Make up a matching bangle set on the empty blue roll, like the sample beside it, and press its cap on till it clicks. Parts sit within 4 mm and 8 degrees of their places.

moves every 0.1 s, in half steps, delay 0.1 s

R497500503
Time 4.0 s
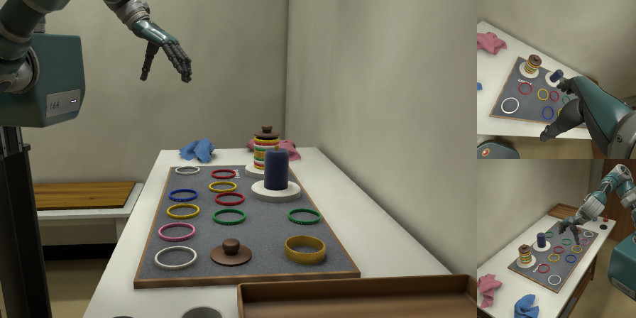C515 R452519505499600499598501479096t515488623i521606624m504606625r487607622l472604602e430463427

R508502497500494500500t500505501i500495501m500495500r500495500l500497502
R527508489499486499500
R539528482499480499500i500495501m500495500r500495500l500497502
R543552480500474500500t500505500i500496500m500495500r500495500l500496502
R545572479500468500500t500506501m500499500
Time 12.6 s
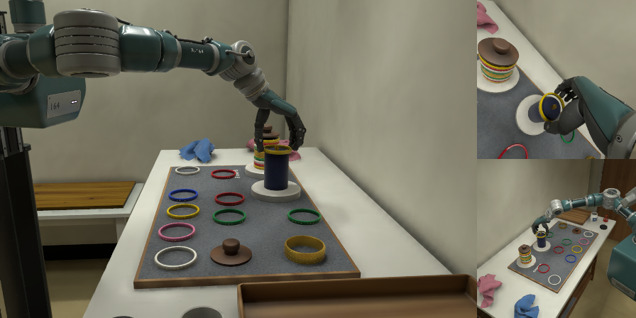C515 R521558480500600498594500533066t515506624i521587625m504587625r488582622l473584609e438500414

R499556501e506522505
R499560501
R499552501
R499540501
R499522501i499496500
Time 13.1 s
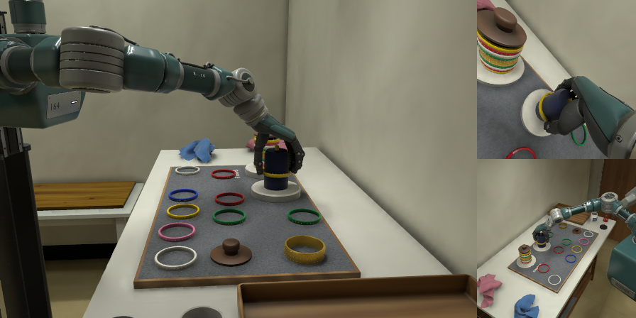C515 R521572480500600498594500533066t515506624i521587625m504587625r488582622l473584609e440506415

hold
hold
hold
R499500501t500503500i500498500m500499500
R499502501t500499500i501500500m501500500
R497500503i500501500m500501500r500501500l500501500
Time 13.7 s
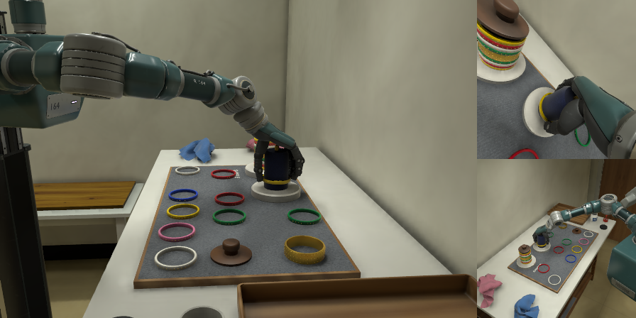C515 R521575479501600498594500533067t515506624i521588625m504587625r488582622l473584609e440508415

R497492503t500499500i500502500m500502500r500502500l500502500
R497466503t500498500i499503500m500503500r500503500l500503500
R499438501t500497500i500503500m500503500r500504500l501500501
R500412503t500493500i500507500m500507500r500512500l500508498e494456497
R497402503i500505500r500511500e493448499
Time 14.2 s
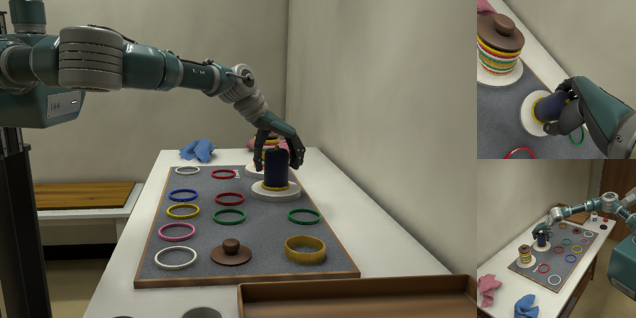C515 R521566479501600498595500533073t515502624i521591625m504590625r488586622l473587610e439505414

R492396500t500496500l499509497
R481402496500502500500
R471428493500514500500r500501500l500503499
R461458489500528500500
R456480486500534500500e480470484
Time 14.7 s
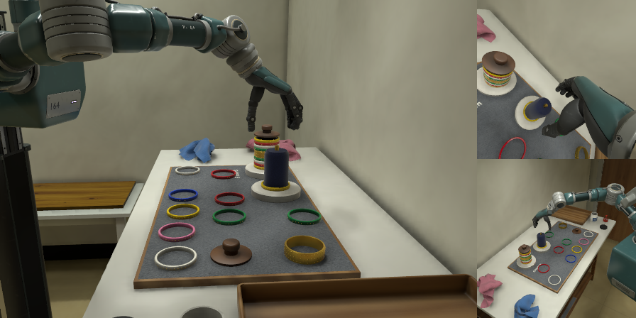C515 R516544478501600498597500526083t515497624i521596625m504596625r488596622l472596606e436493412

R450492483500536500500e480472484
R450504483500536500500
R449516485501534501500
R451538485501532501500
R451562485500528500500
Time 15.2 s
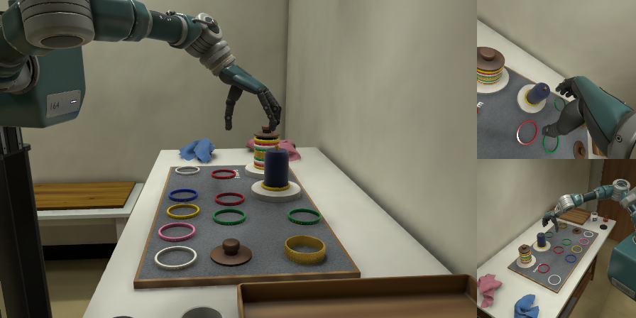C515 R504544473501600499600499494083t515497624i521596625m504596625r488596622l472597606e431487407

R459584489500522500500e503528491
R467594491500520500500e508536497
R473600494499518501500e514546502
R477596495499516501500e513550501
R484576496500510500500e512544505
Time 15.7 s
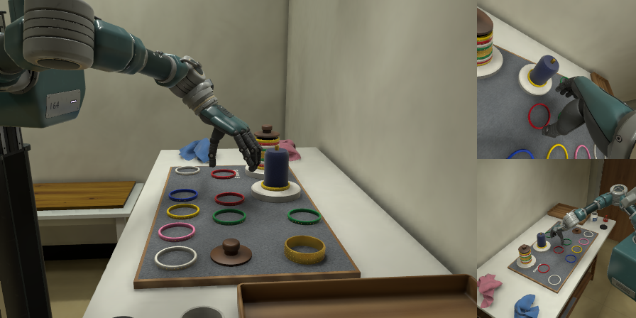C515 R494568469500600498597500474083t515497624i521596625m504596625r488596622l472597606e432495405

R490554499e507530504
R496528502
hold
hold
hold
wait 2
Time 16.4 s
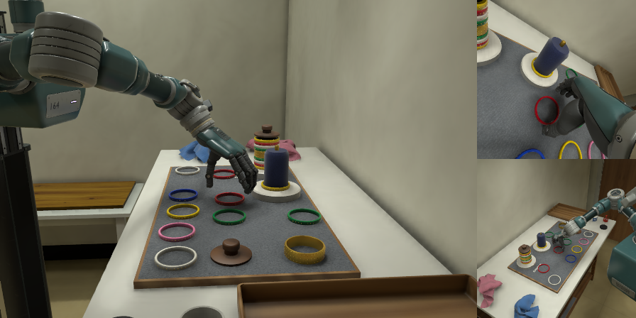C515 R493578469500600499596500471083t515497624i521596625m504596625r488596622l472597606e433502406

hold
R496516502
R494532500
R497536500
R499526501
R497514503
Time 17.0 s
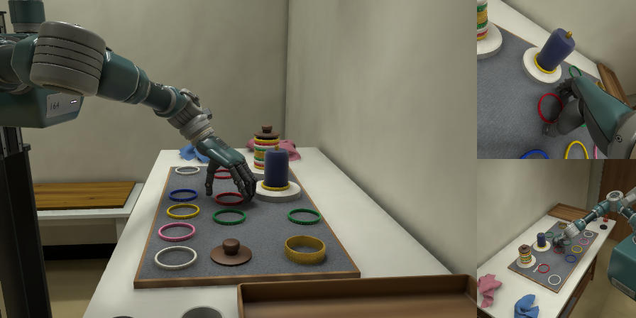C515 R493584468500600499596500471083t515497624i521596625m504596625r488596622l472597606e434505406

hold
R499502501
Rt501501500
Rt501504500i500497500m500497500r500498500l500499501
Rt500506500i500495500m500494500r500492500l500494502
Rt500507500r500491500l500491503
Rt500508501i500495500m500494501r500496500l500495502
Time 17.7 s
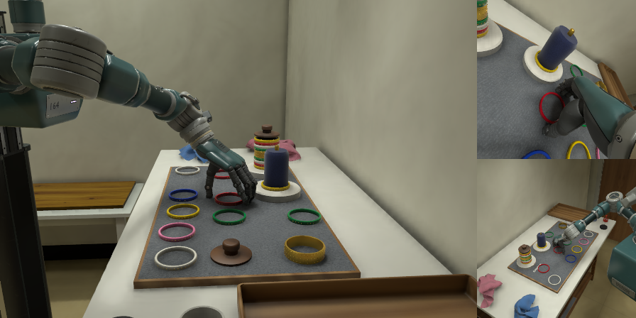C515 R492584469500600499596500471080t515498624i521593625m504594625r488594622l472594607e434506406

Rt500508501i500495500m500495501r500497500l500499500
Rt500505501i500499500m500499500
Rt501509501i500498501m500498500
Rt501514500i500496500m500497499
R499498501t501514500i500495500m500497500
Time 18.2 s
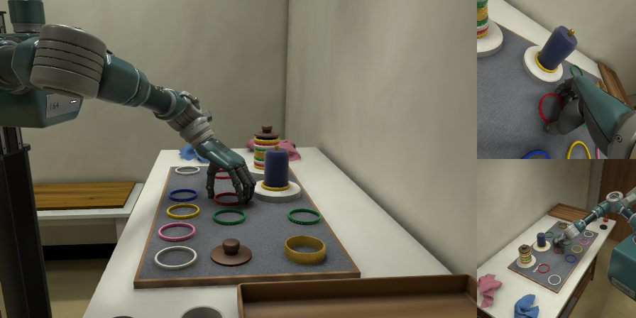C515 R492584469500600499596500471071t514503624i520588626m504589625r488587622l473588609e434506406

R501472501r500498500l500498500
R506438503t500512500i500493500m500497500r500496500l500497500e494464497
R513408507499492499500t500510500i500491500m500495500e490444496
R520396513499482499500e487442496
R527392515500480500500i500492500e487446499
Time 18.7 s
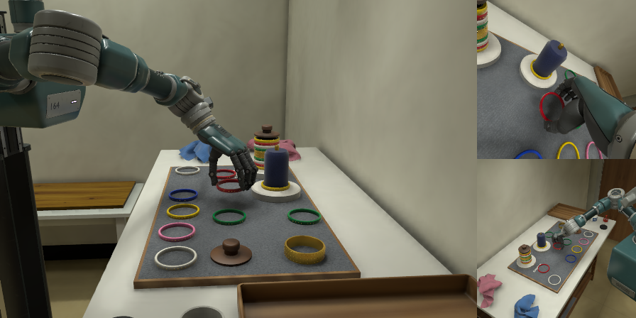C515 R494573469500600498596500473066t515507625i521588625m504588625r488584622l473585609e433499406

R533398514500478500500
R543418518500474500500
R550446522500468500500
R553474522499464501500
R553492522499462499500
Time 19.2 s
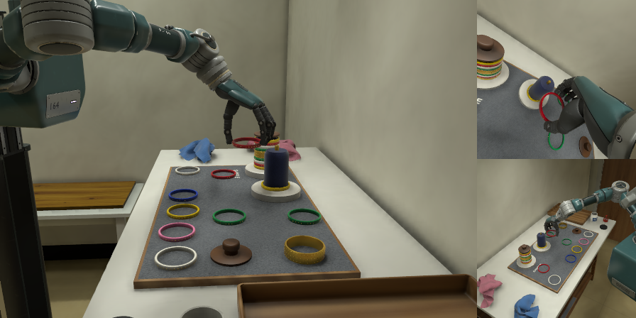C515 R504550473500600499600500496066t515507625i521588625m504587625r488583622l473585609e431490407

R553502522499462499500
R553506522500464500500
R543508518500472500500
R530504514500480497500
R514502508500488497500e507504510
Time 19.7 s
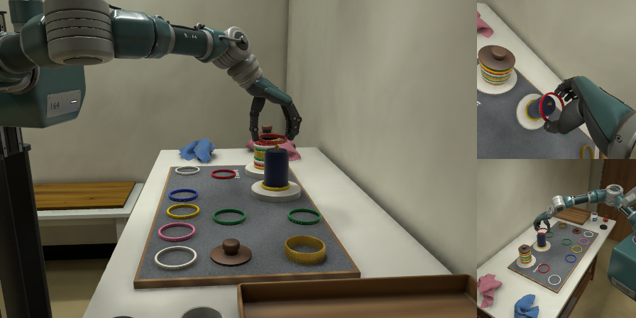C515 R519550478500600498596500528066t515507625i521588625m504587625r488583622l473585609e437495413

hold
hold
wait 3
R497498503
hold
hold
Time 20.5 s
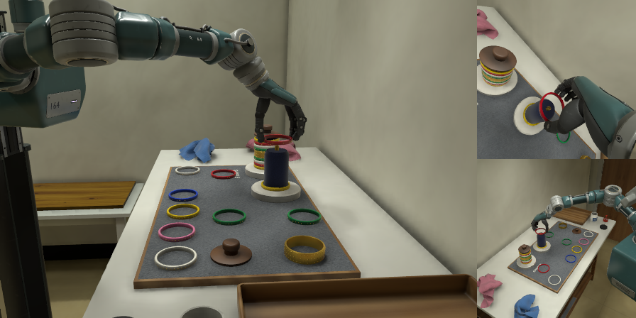C515 R521551479501600499594499533066t515507625i521588625m504587625r488583622l473585609e438495414

hold
R497516503
R497532503
R497538503
R497534503
R497538503
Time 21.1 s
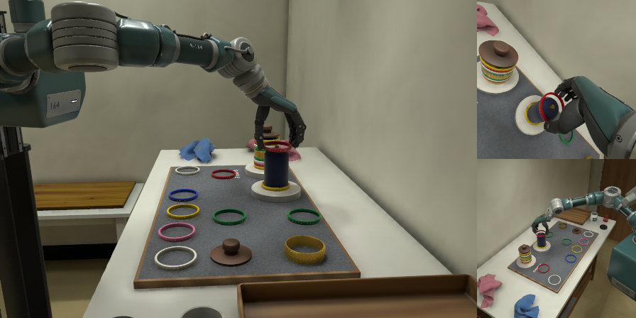C515 R521556479501600499594499533066t515507625i521588625m504587625r488583622l473585609e438498414

R497548503
R499556501
R499560501e507526507
R499552501
R497540503
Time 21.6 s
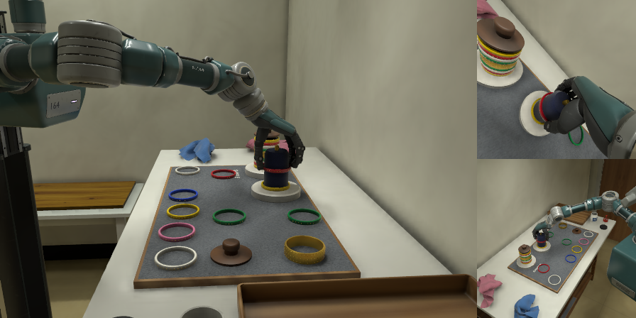C515 R521569479501600499594499533066t515507625i521588625m504587625r488583622l473585609e439504414

R497522503
hold
hold
hold
R499500501499500501500t500506500i499496500m500498500
R499502501t499500500i500499500m500499500
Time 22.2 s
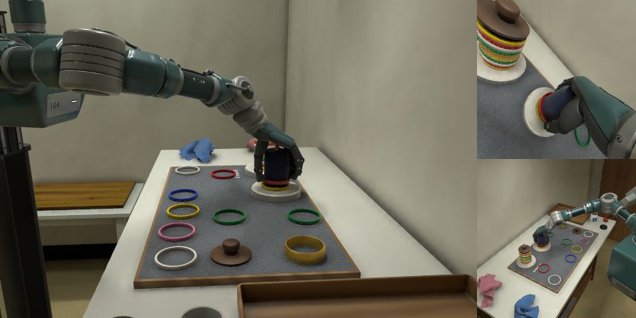C515 R520575479501600499594499533066t515507625i521588625m504587625r488583622l473585609e440507414

R499500501t500499500i500501500m500501500r500501500l500501500
R497490503t500499500i500502500m500502500r500502500l500502500
R497462503t500498500i500503500m500503500r500503500l501501500
R499434504t500497500i500503500m500503500r500504500l501501500
R499408501t500494500i500506500m500507500r500511500l500509498e493458496
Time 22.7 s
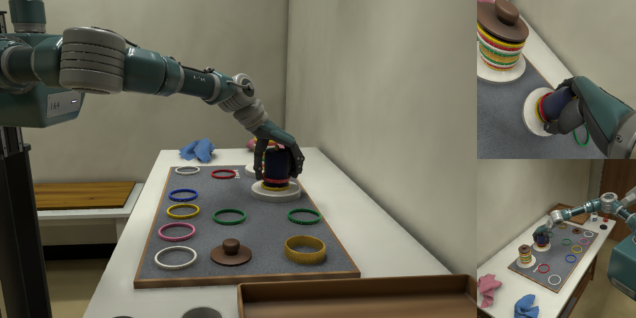C515 R520572479500600498594500533070t514504625i521590625m504589625r488585622l473587609e439505414

R495398506r500511500l499510497e490452496
R477412519500496500500m500504500e488456495
R455440537500492500500e490464496
R434480553500486500500t501499500e491478495
R420514562500484500500
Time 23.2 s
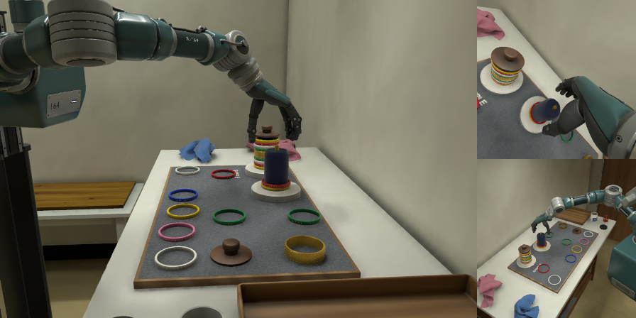C515 R516550483501600498593500536082t514498625i521596625m504596626r488596622l472596606e437494413

R416534564500482500500
R417538565500482500500
R416538567500482500500
R415538568499484501500e512510514
R415536565499484501500e515506522
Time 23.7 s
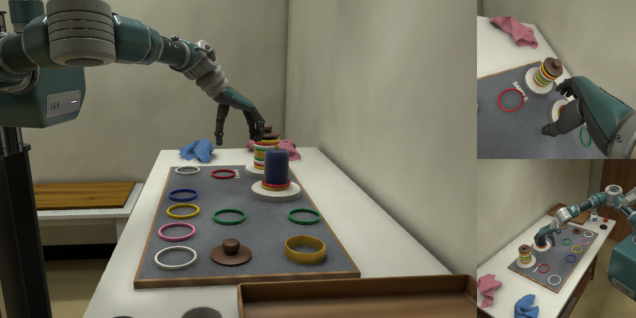C515 R494558499502600498586499550083t515498625i521596625m504596626r488597622l472596606e437495413

R415536565500482500500
R415536565501482501500
R415538565501482501500
R419538564500482500500e523524537
R426538559500484500500e523524546
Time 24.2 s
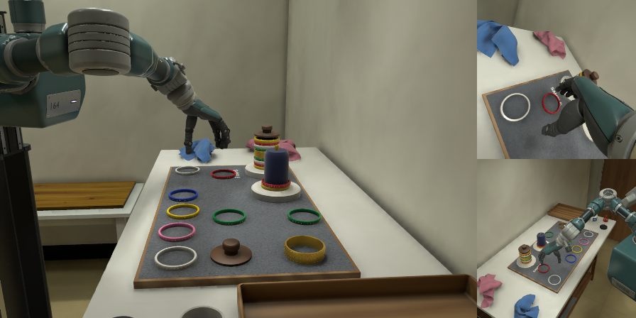C515 R472567516501600499577500563083t515498625i521596625m504596626r488597622l472596606e442500420

R448542541500490500500
R471544522
R489530509
hold
hold
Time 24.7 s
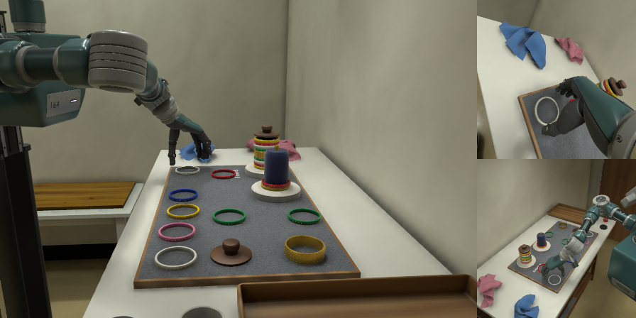C515 R460578525501600499572500569083t515498625i521596625m504596626r488597622l472596606e446507428

hold
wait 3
R500516497
R500534494
R500538497
R499528501
